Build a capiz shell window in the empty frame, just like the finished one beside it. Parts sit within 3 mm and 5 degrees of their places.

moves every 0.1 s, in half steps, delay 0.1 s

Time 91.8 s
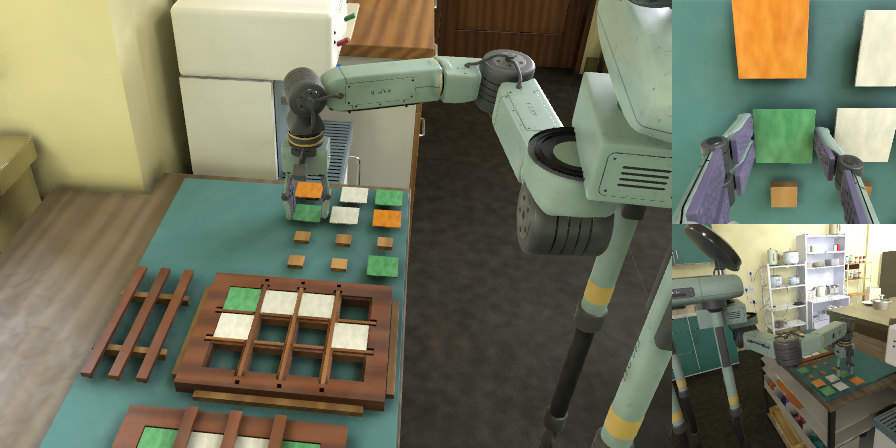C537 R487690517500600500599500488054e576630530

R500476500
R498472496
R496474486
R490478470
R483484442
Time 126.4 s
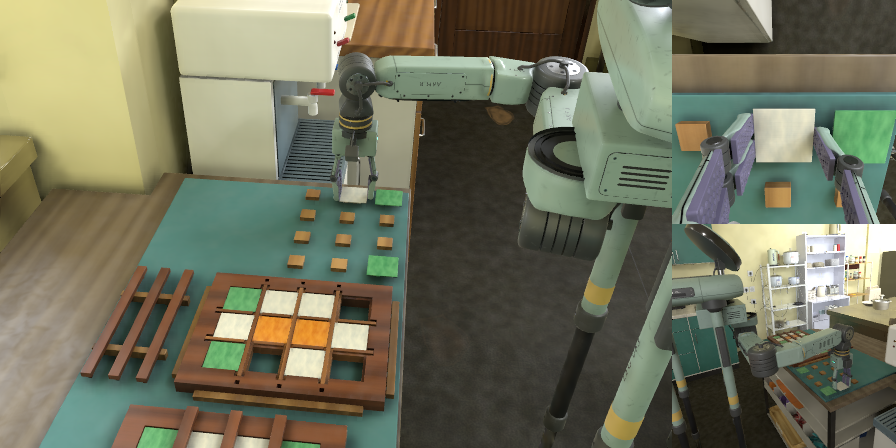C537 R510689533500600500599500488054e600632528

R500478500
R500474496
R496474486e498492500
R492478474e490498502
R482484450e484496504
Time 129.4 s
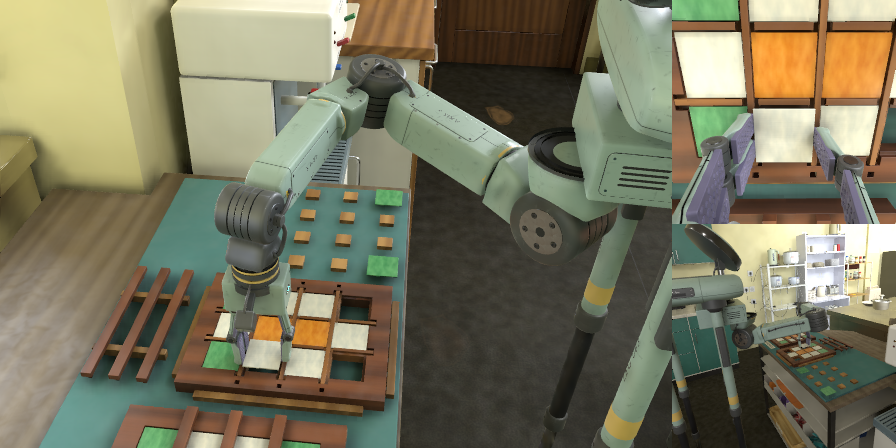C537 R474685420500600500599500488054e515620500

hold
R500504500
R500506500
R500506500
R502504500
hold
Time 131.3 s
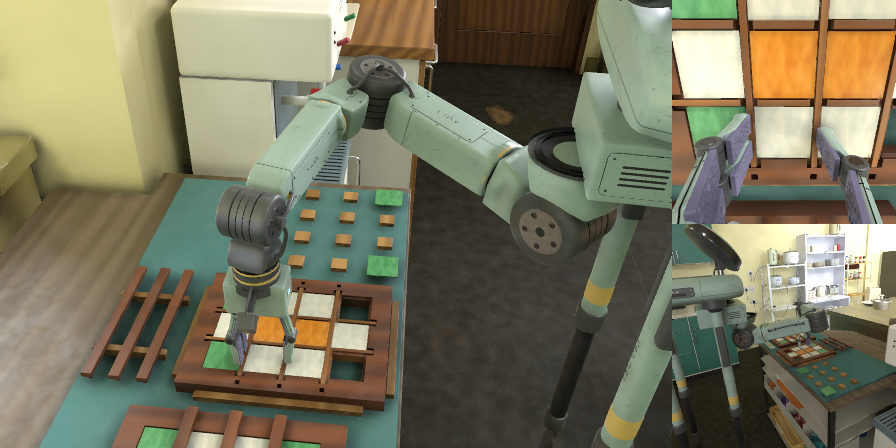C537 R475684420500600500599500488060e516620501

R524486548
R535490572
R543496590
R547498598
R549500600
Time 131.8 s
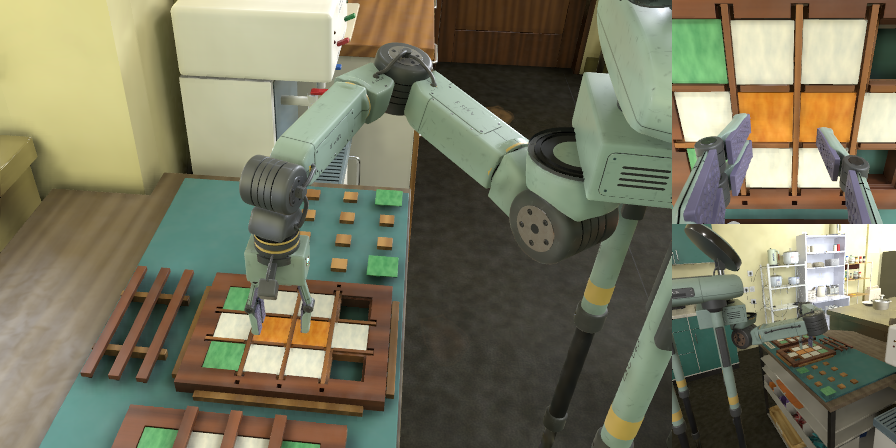C537 R483682437500600500599500488060e534619515

R549500602
R547500602
R549502602
R549500600
R547500602e612520523
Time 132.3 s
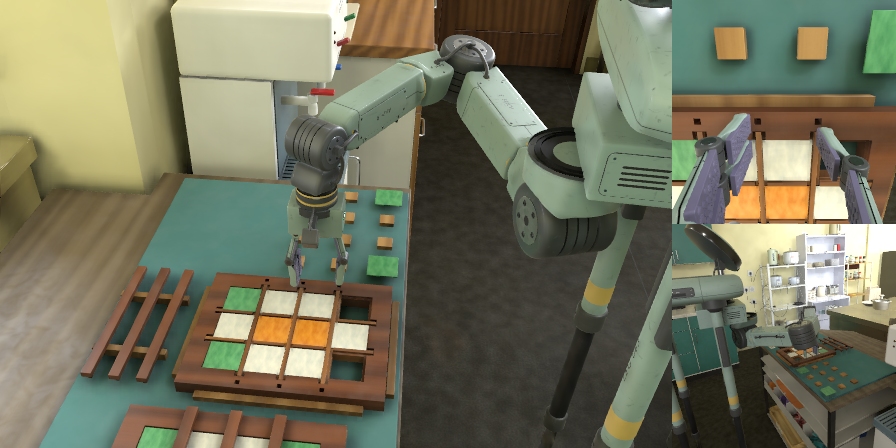C537 R495682462499600500599500489060e559622526

R547500600
R549502602
R549500602
R549500604
R549500604
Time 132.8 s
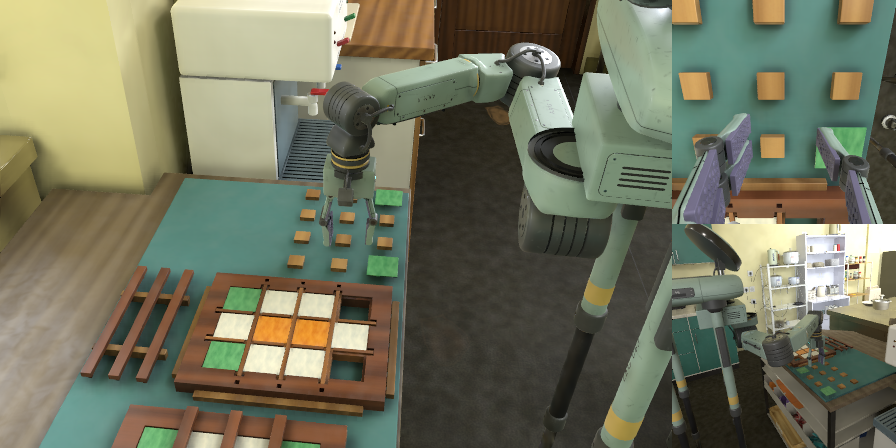C537 R509682492500600500599500489060e594628529

R549500604
R549500602
R547500598
R545504594
R537508582
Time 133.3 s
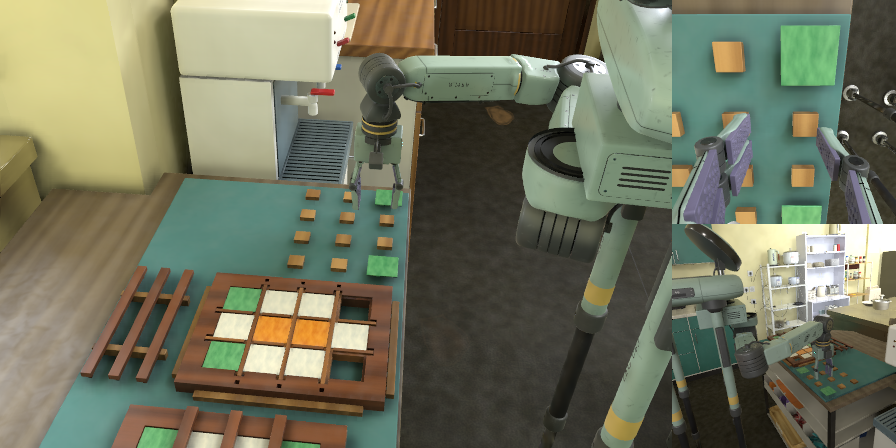C537 R521682517500600500599500489060e611631525

R525512560
R516514534
R508512514
R502508504
hold
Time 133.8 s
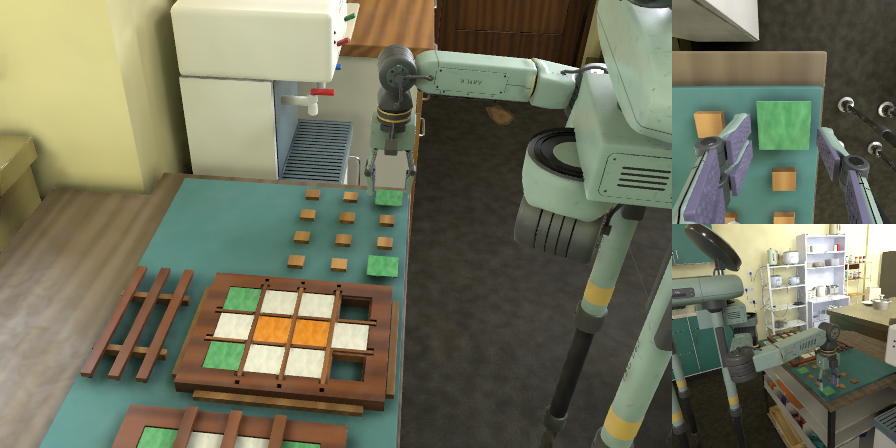C537 R527685530500600500599500489060e617633523

R498502500
hold
hold
R502506500
R502512502
R500516502
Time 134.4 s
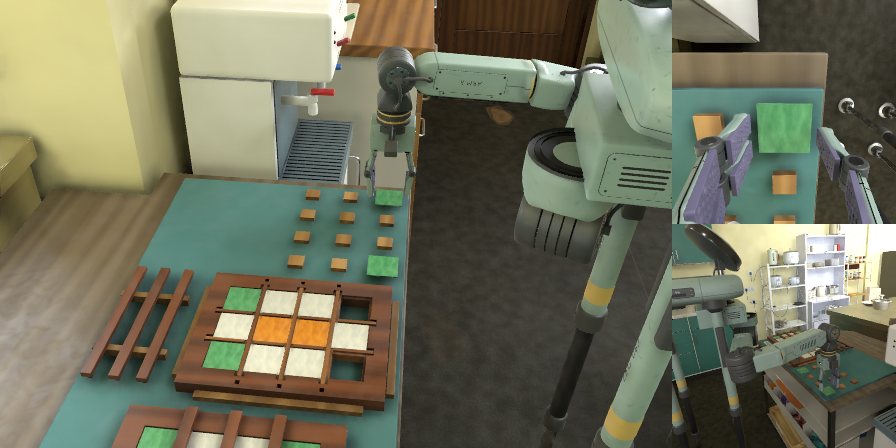C537 R527686531500600500599500488060e617634523

R500516500
R500514498
R500508500
hold
hold
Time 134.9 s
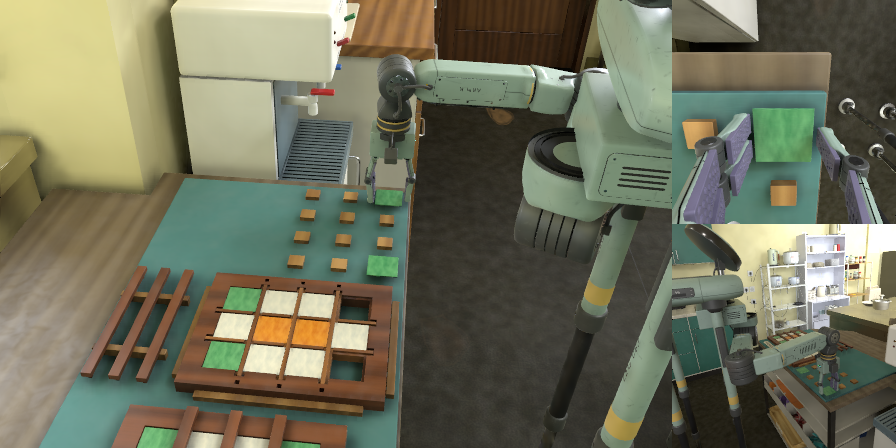C537 R527689531500600500599500488060e617635523

R500500500500500500492
hold
hold
hold
hold
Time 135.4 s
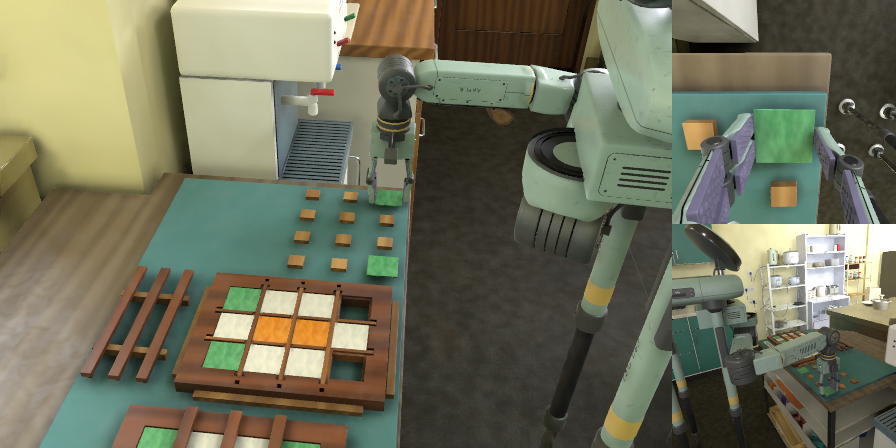C537 R527689531500600500599500488054e617635523

R500500500500500500497
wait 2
R500494500
R500486500
R500478500
R500472496
R496474482
R492478464
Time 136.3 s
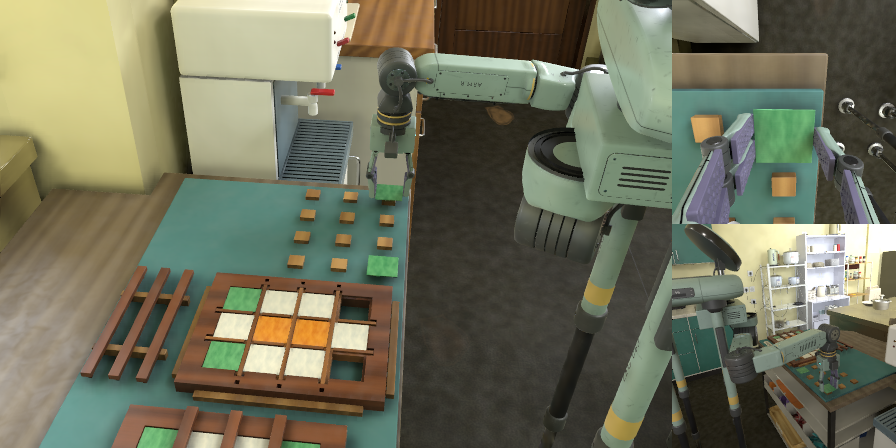C537 R527684530500600500599500488054e617632523

R487486434
R483494410
R479500398e472496512
R479500392e462500516
R479500386e450496518
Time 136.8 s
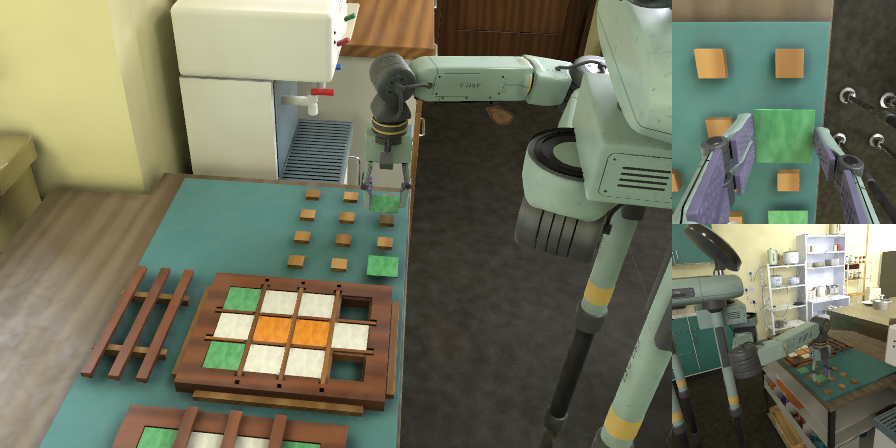C537 R524682512500600501599500488054e613630524

R479500390e442486517
R477502386
R477500388
R477500388
R477500388
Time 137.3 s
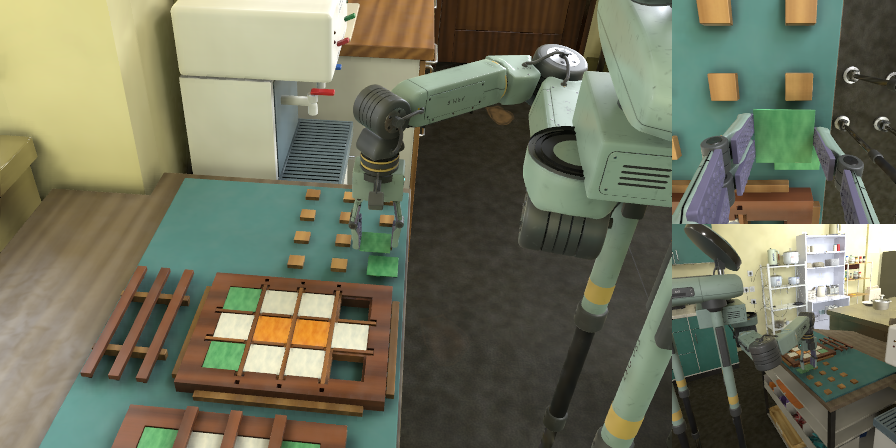C537 R518682482500600501599500488054e595626529

R477500386
R477500390
R477500388
R477500386
R477500388
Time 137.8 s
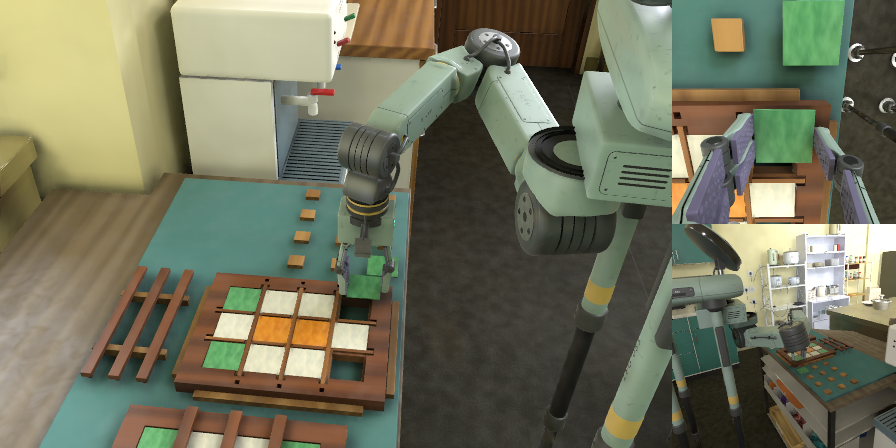C537 R512682452500600501599500488054e562619527

R477500388
R479502394
R481504402
R483506424
R488508450498498502500
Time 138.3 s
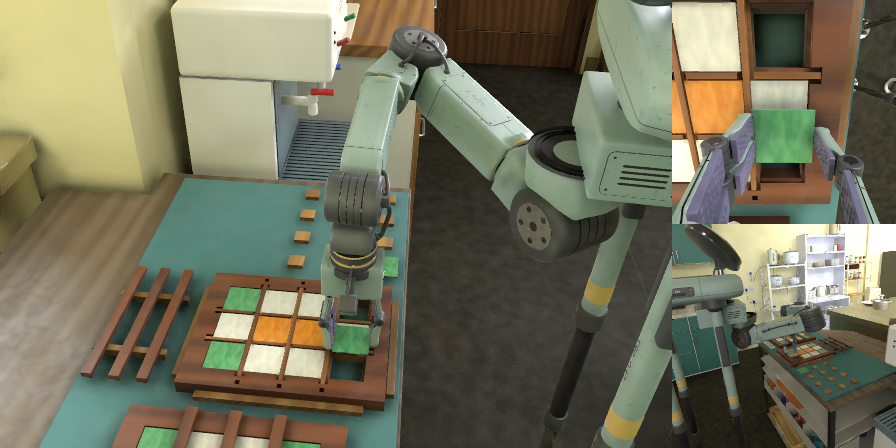C537 R506683421500600501599500489054e526612507

R494508476
R498506492
R498502500500500500500
hold
R500500500
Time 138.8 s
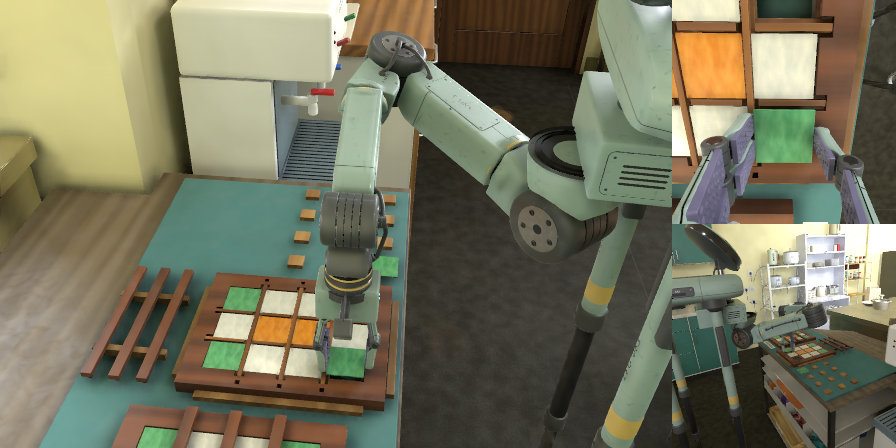C537 R505684417500600501599500489054e523612504

hold
hold
R500504500
R500506500
R500506500
R500506500
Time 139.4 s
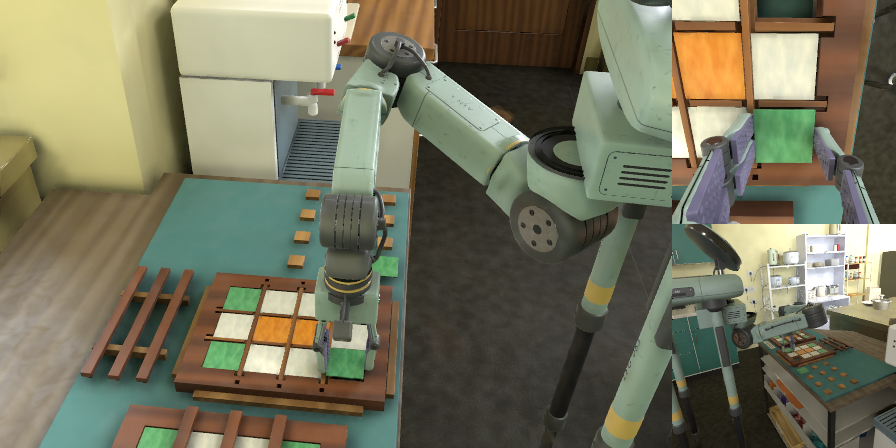C537 R505685417500600501599500489054e522612504

hold
hold
R500500500498500500506
hold
hold
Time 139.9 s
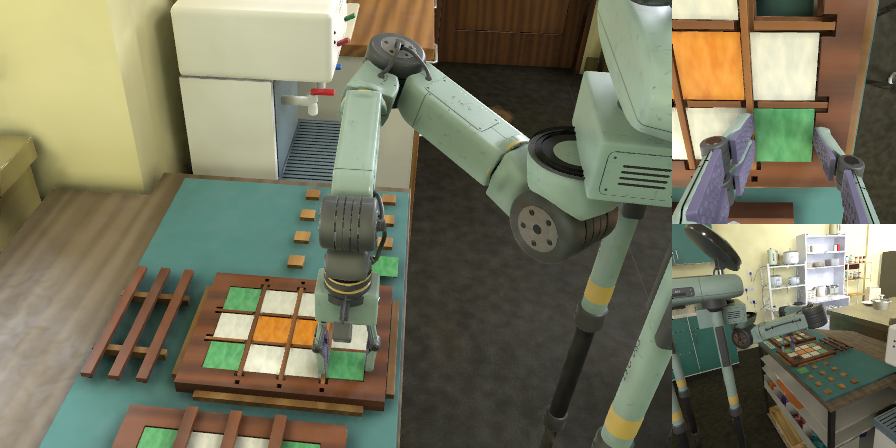C537 R505686417500600500599500489060e523613505

hold
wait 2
R500496500
R500490502
R504486512
R508484526
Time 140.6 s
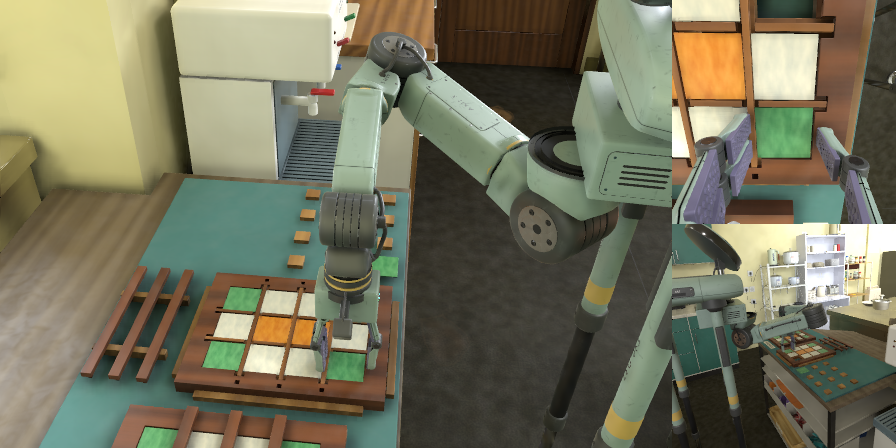C537 R505684418500600500599500489060e524612506

R514486552
R521492578
R527496596
R529498606
R531500610
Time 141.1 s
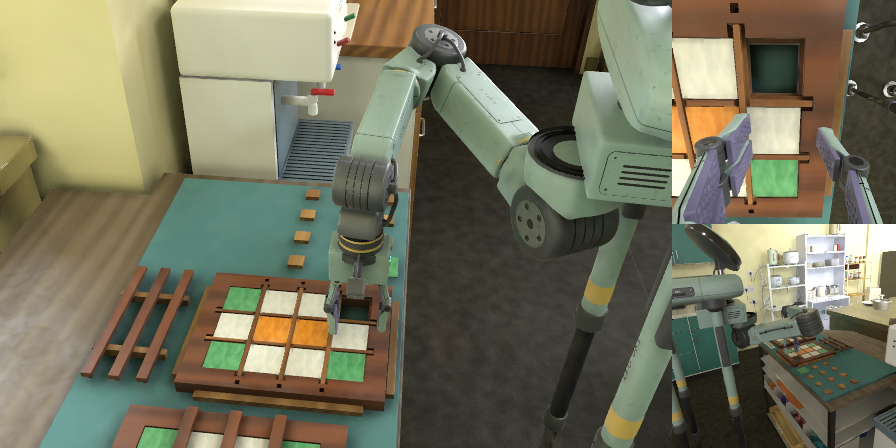C537 R511682438500600499599500489060e548615521

R531502612
R529500610
R529502606
R529506602
R525508588e600530499
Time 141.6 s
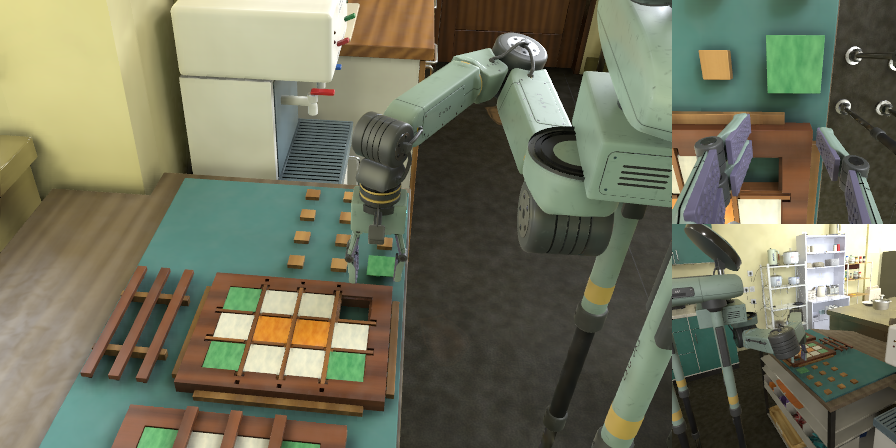C537 R518682464500600499599500489060e579622529

R517512564e568526497
R510514538
R502512520
R500508508
R500504500
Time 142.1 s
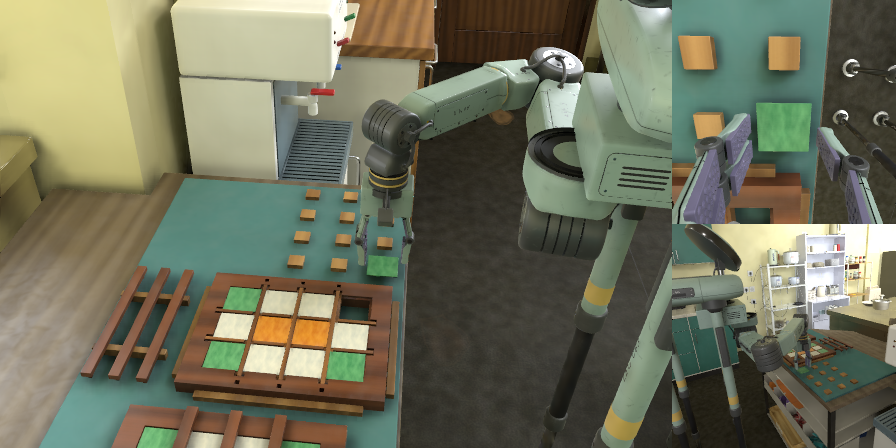C537 R522685477500600499599500489060e596628529

hold
hold
hold
R500506500
R500514500
R500518500
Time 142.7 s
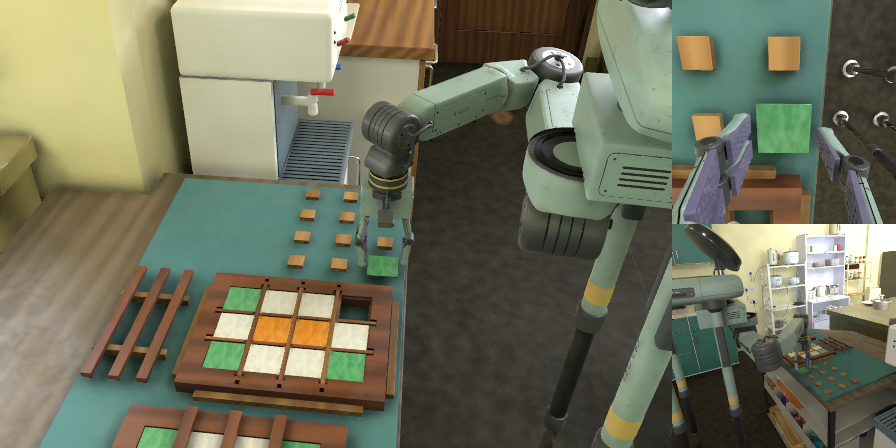C537 R522686477500600500599500489060e596628529

R500516500
R500512500
R498508500
hold
R500500500
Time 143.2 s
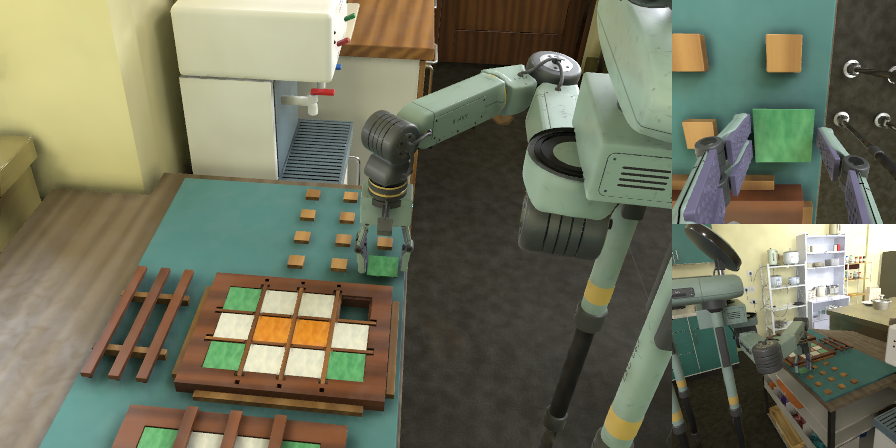C537 R522690477500600500599500489060e595630529

R502500500500502500492
hold
R500500500
hold
R500500500500500500497
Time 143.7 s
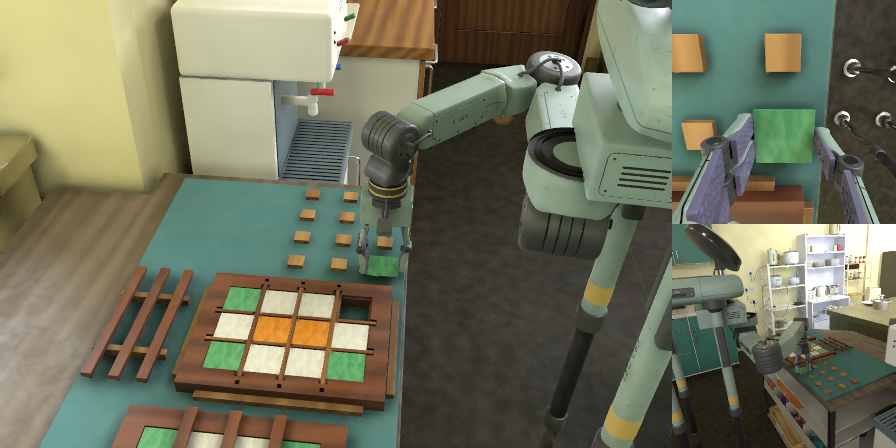C537 R522690477500600500599500488054e596630529

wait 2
R500494500
R500488500
R500480500
R498476498
R496474492
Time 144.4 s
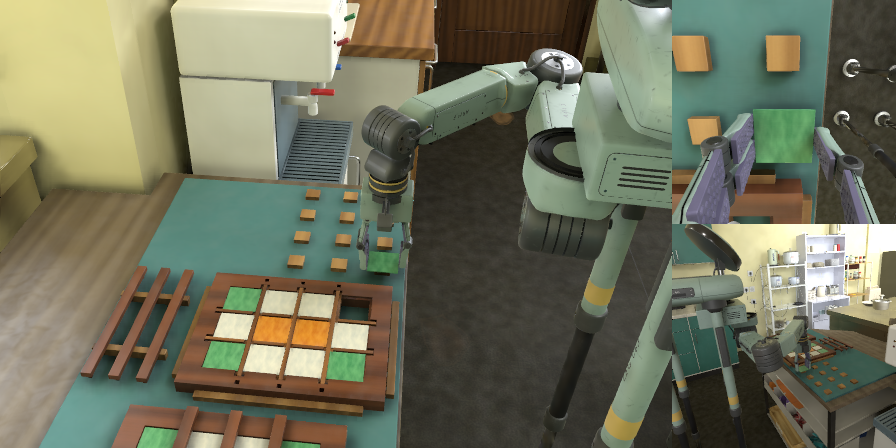C537 R522686477500600500599500488054e596628529

R490478482
R482484460
R475490440
R467498424
R461500414
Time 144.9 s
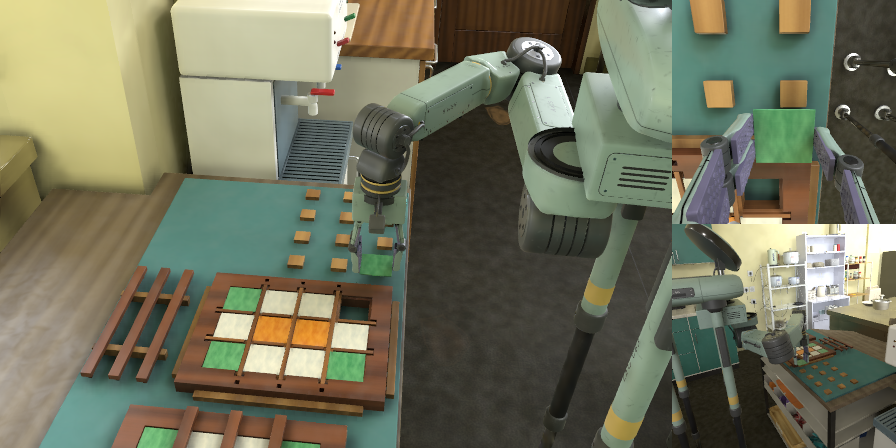C537 R517682467500600500599500488054e585624529

R463504416
R469506428
R478508446
R486510468
R492508486
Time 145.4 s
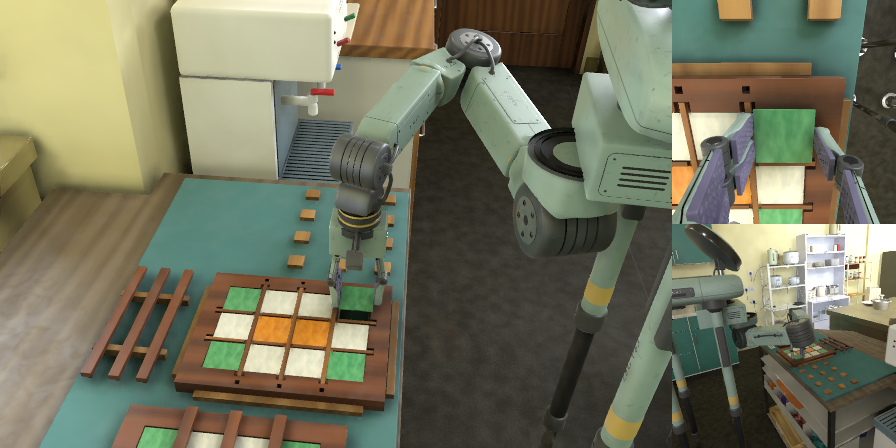C537 R509684448500600500599500488054e556619525

R496504496
hold
hold
R500504500
R500506500500498500500
R500506500
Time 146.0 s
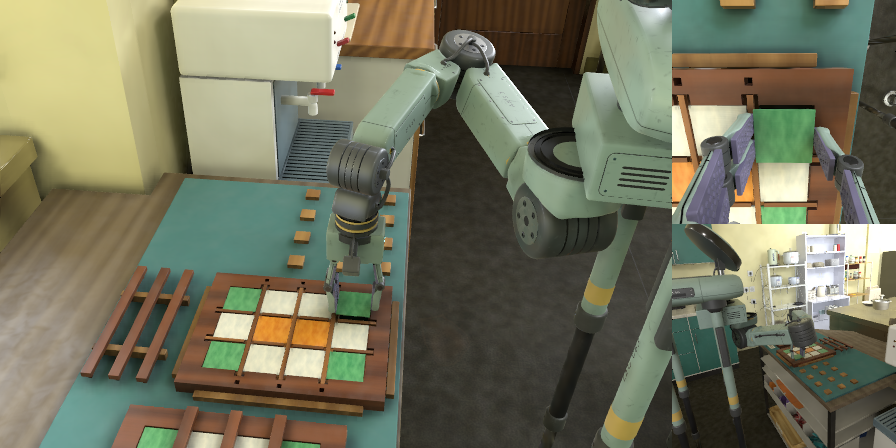C537 R508685447500600500599500488054e555619525

R500504500
hold
hold
hold
R500500500500500500506
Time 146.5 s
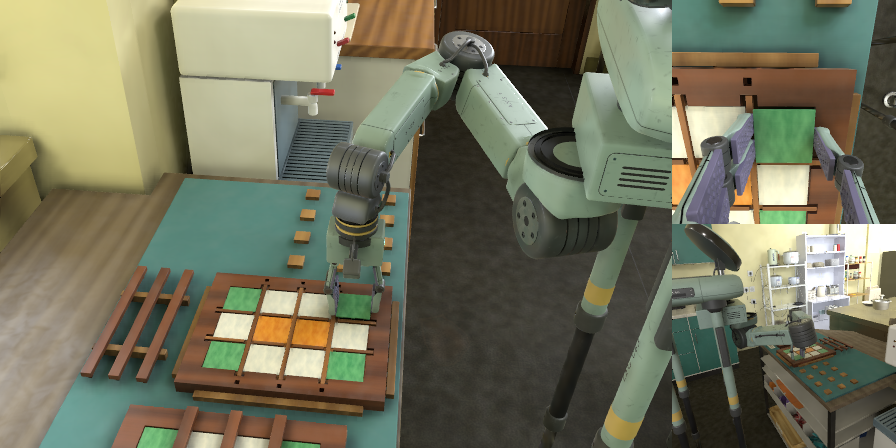C537 R508686447500600500599500489054e555620525

hold
hold
hold
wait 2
R500496500
R498492500500500500463
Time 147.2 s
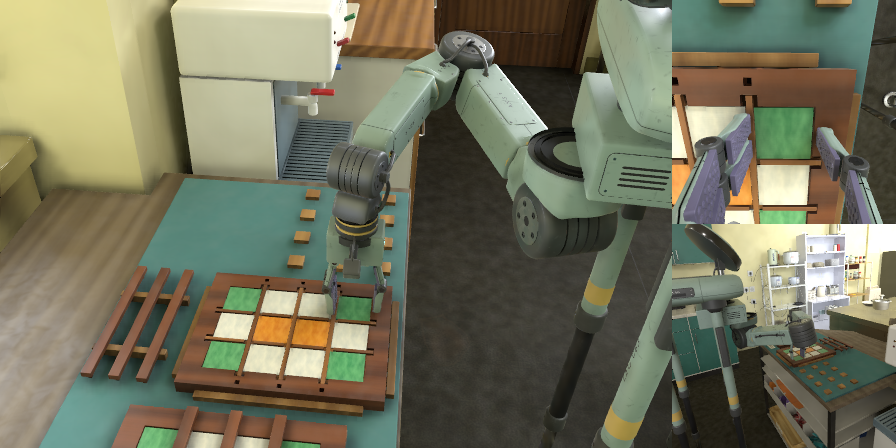C537 R508686447500600500599500489060e555620525

R492486498
R480484494
R458486486
R434490477
R416494471
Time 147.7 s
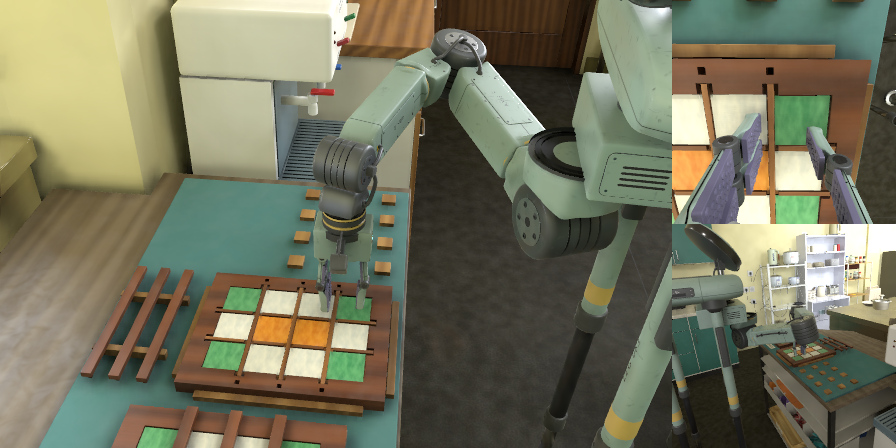C537 R500682444500600500599500489033e547618521

R404498469
R398500467
R396500467
R396500465
R396500465
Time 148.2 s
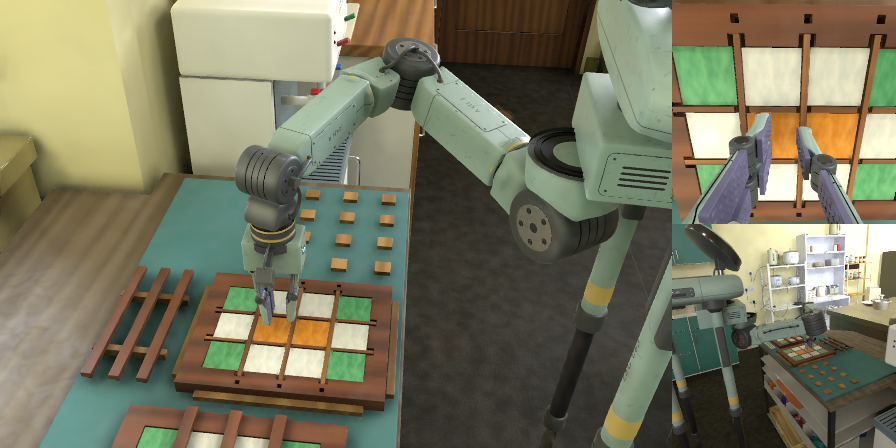C537 R476682437501600500599499489023e530618512

R396500467
R398500467
R398500467
R398500467
R404502469
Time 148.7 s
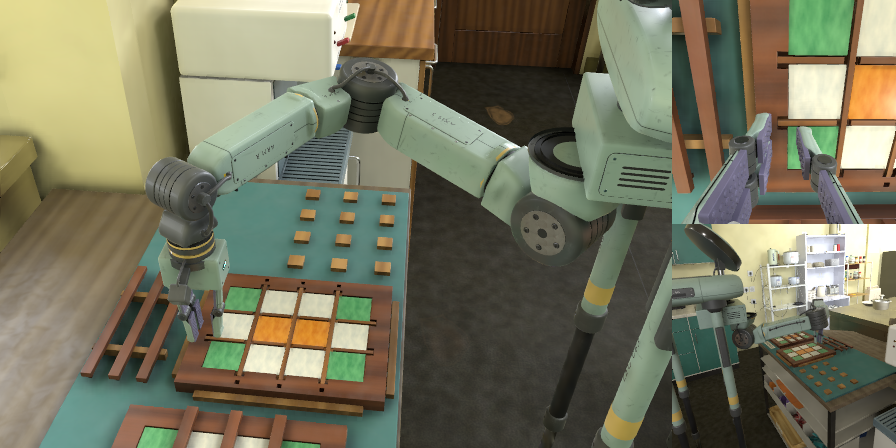C537 R446681427501600500599499489023e509620492

R416502473
R438502479
R458502488
R478502496
R492502500
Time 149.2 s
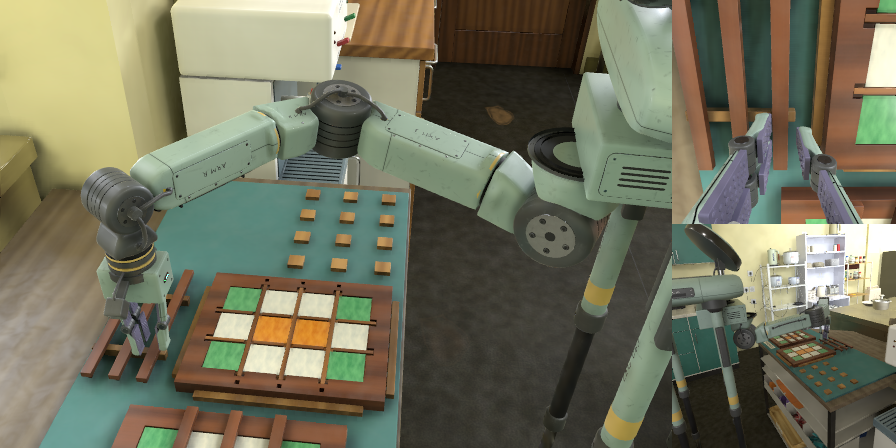C537 R432682422501600500599499489023e501622480

hold
hold
hold
R500504498
R500510496
R502516496
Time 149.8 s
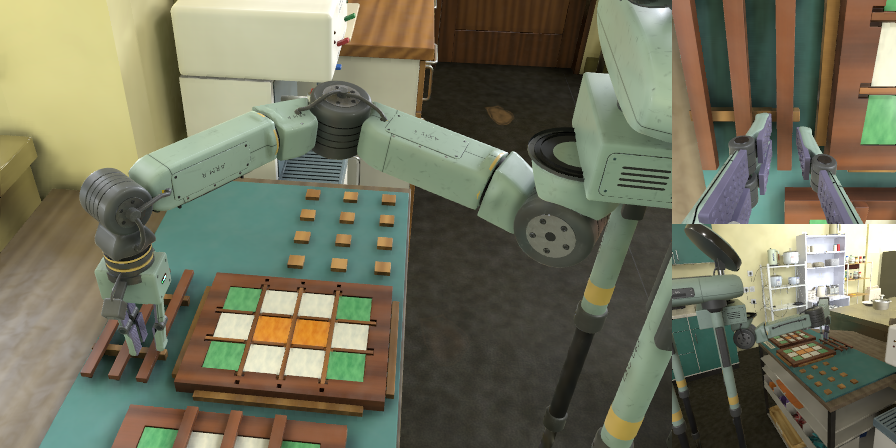C537 R432683422500600500599500489023e501623480

R502516498
R500514500
R498514502
R500510500
R500506500
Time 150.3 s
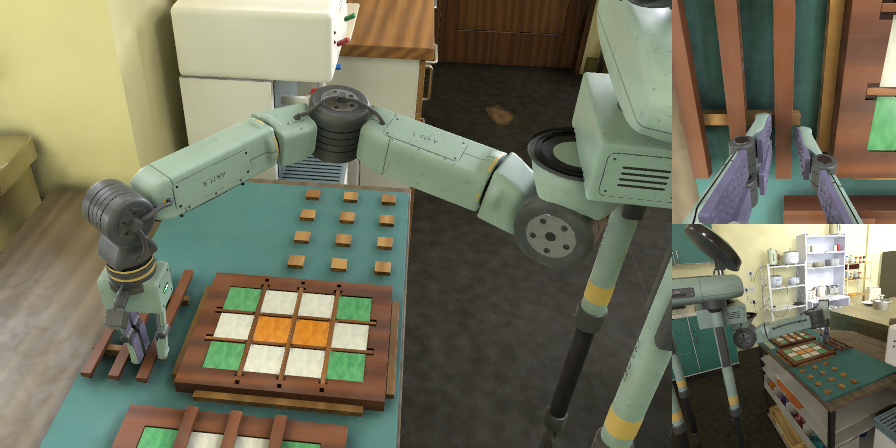C537 R432686422500600500599500489023e501625480

hold
hold
R500500500502500500477
hold
R500500500
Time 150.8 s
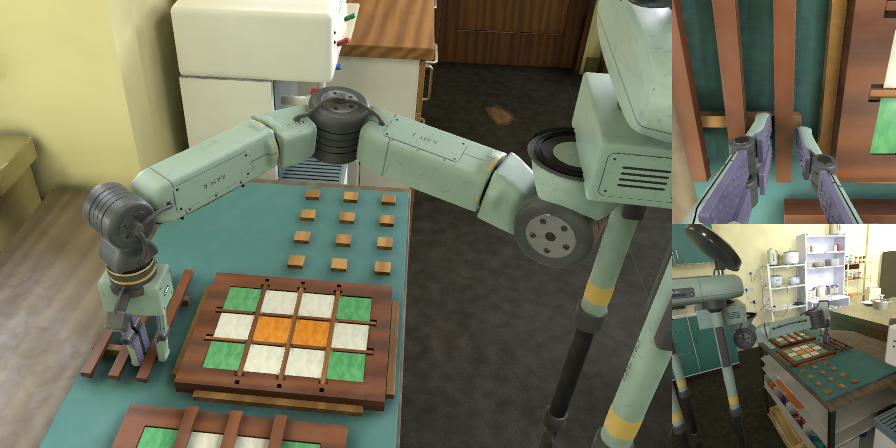C537 R432687422500600500599500489019e501625480

hold
hold
hold
hold
hold
R500494500
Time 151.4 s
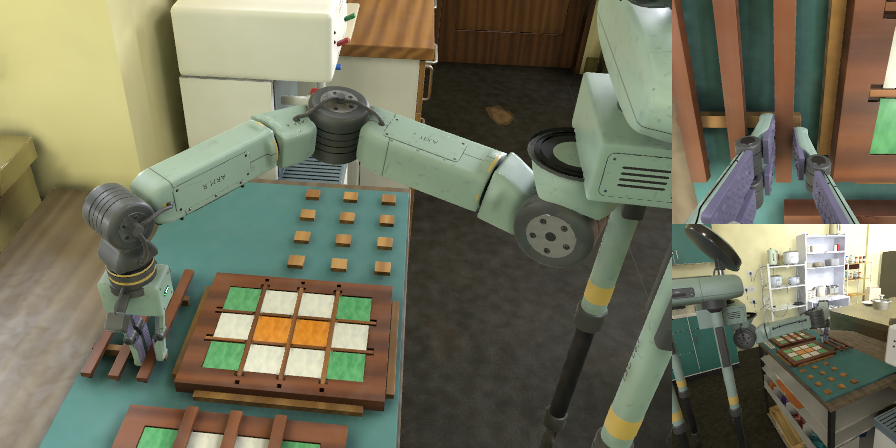C537 R432687422500600500599500489015e501625480

R500484500
R500472500
R500466500
R502464500
R510466498
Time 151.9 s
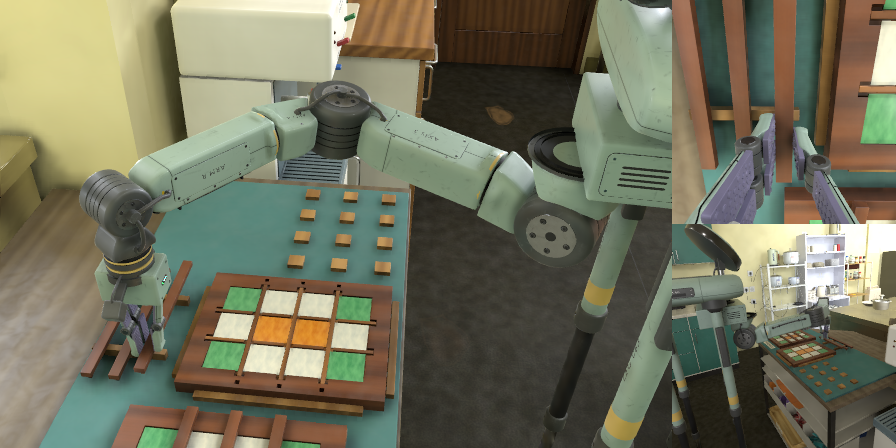C537 R432680422500600500599500489015e501621480

R528474496
R548482494
R574490493
R592498491
R600502491
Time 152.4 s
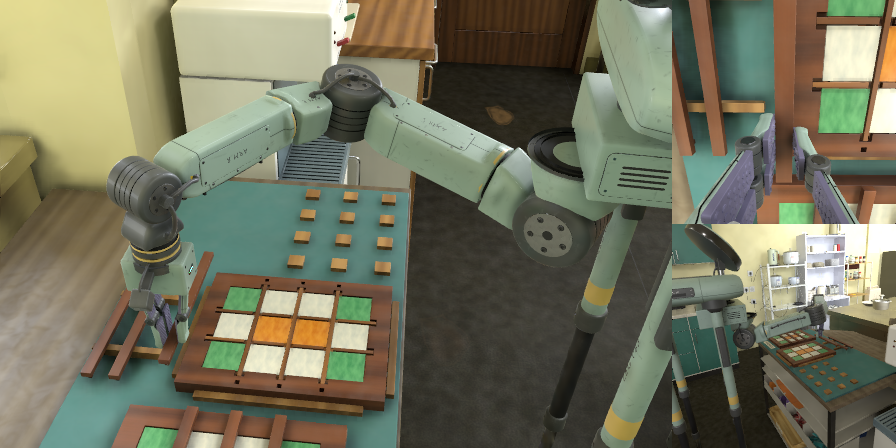C537 R444676420499600501599501489015e505618485

R598504491
R580508493
R560514493e514508522
R534516494
R514516498
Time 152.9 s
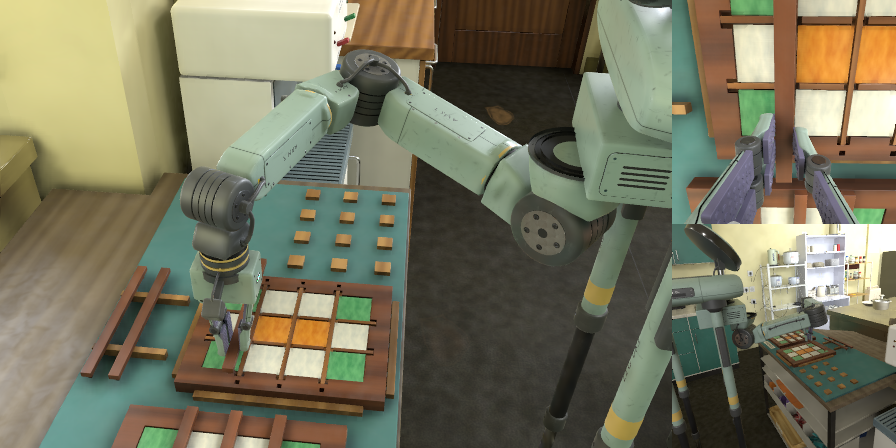C537 R465678418500600501599501489015e512616495

R504514500
R500510500
hold
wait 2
R500502500
R502504500
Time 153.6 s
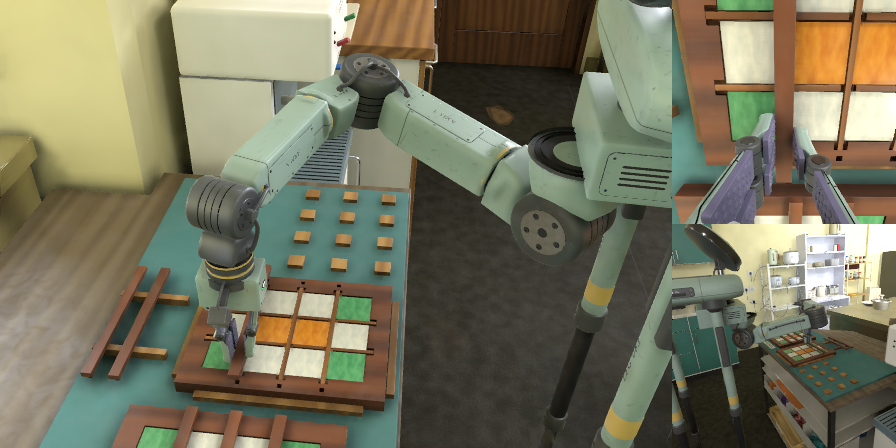C537 R466681418500600500599500489015e512618495

R502508498
R500508500
R500508500
R500508500
R500510500
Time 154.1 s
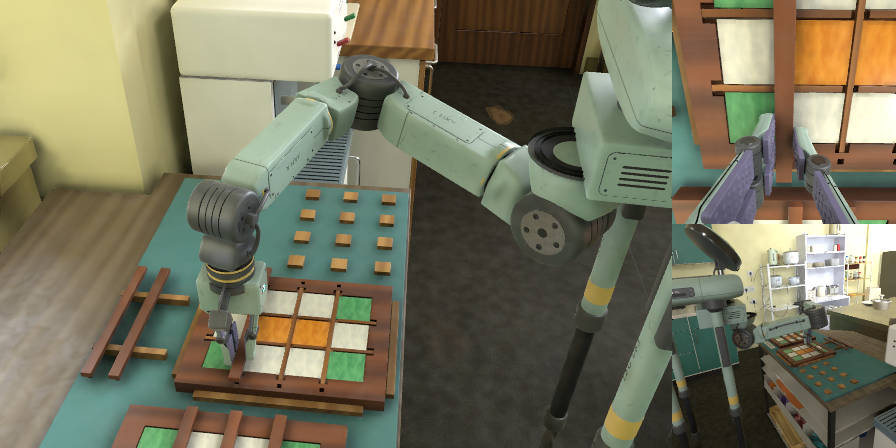C537 R466683418500600501599500489015e512619495

R500510500
R500510500
R500510500
R500508500
hold
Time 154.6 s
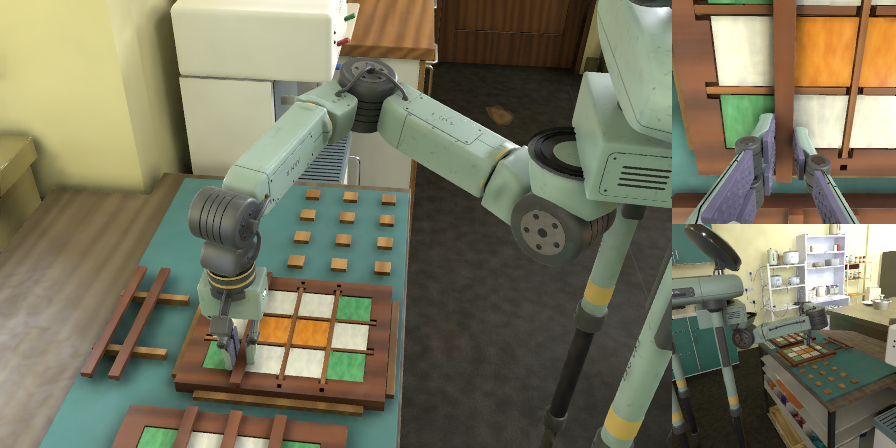C537 R466685418500600500599500489015e512620496

hold
R500500500
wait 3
R500500500500500500510
R500500500500500500508
hold
hold
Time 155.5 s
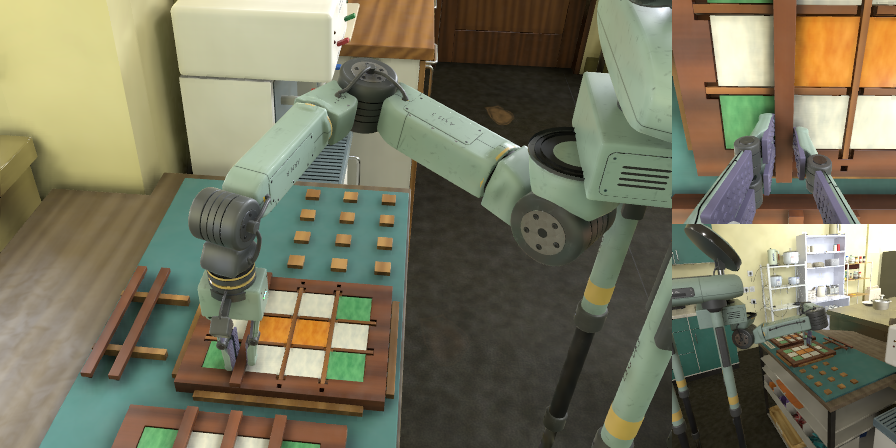C537 R466685418500600500599500489023e512620496

R500498500
R500494500
R498488500
R494480500
R484478502
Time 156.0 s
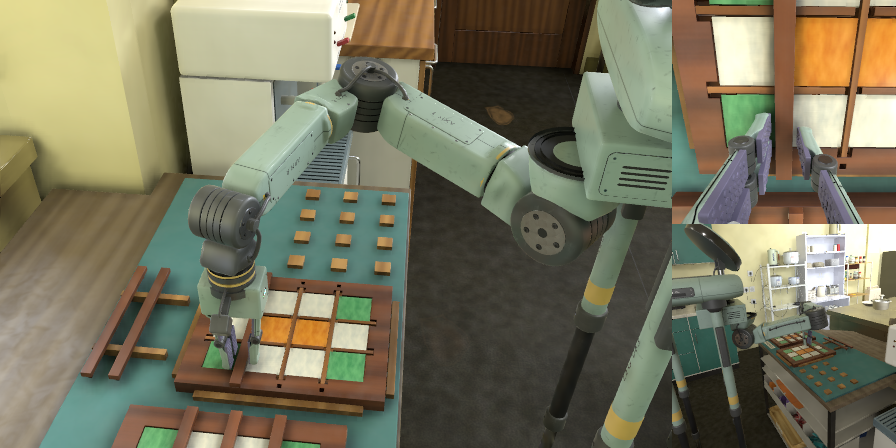C537 R466683418500600500599500489024e512619495

R464482504
R440488507
R416494509
R400498509
R390500511
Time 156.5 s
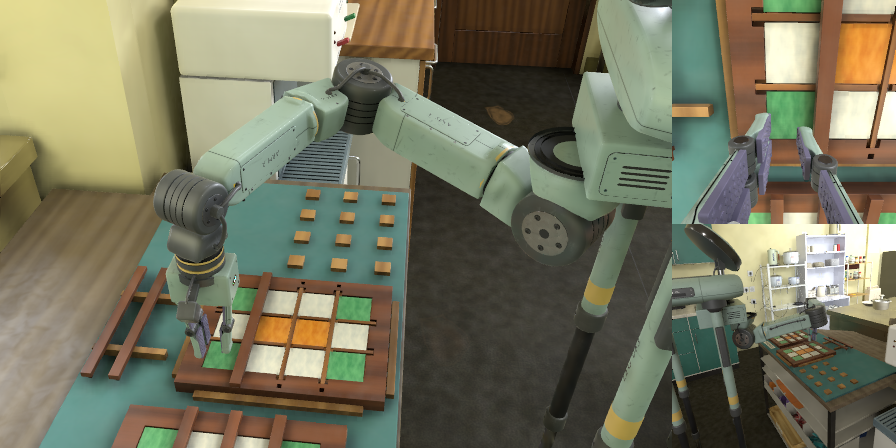C537 R451679420501600500599499489024e507619488

R390502511
R396506511
R410508509
R436510507
R462510506
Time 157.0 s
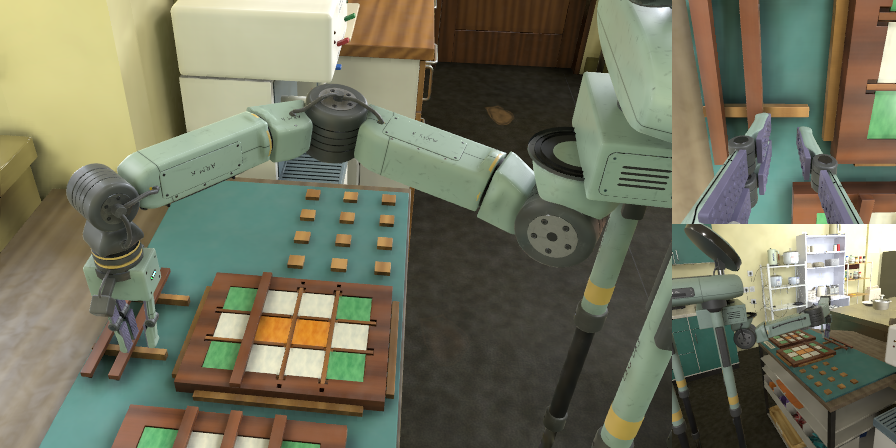C537 R425681422501600500599499489024e498623473

R480506502
R492504500
hold
hold
hold
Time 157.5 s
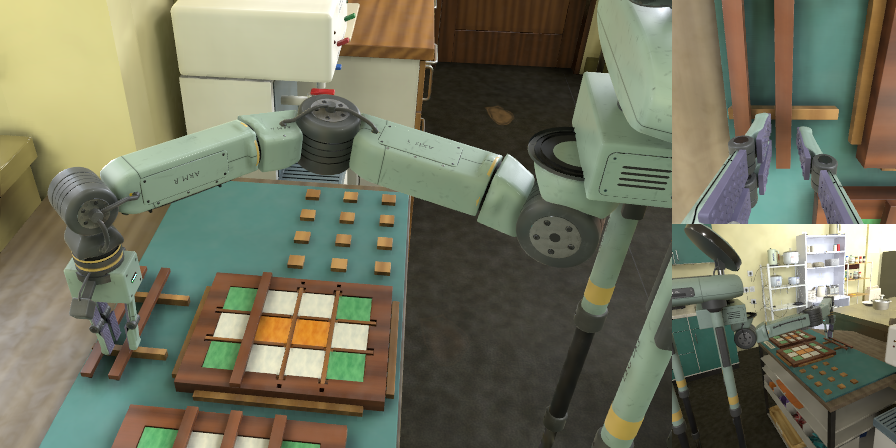C537 R422682423500600500599500489024e497624472

R500504500
R500510500
R500516502
R500518500
R500516500
